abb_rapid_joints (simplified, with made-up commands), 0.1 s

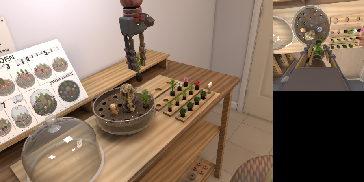R joints 29 12 19 80 0 69 -6, 554 -296 301, -1 0 -100, -39 -92 0, 38. Torso joints 247. Camera 223 422 644, 38 -77 -51, -92 -39 -9
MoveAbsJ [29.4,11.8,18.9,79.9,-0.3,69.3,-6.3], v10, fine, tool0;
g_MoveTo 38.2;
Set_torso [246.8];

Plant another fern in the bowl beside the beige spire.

MoveAbsJ [25.9,10.5,18.9,80.9,0.4,69.7,20.5], v300, fine, tool0;
g_MoveTo 30.9;
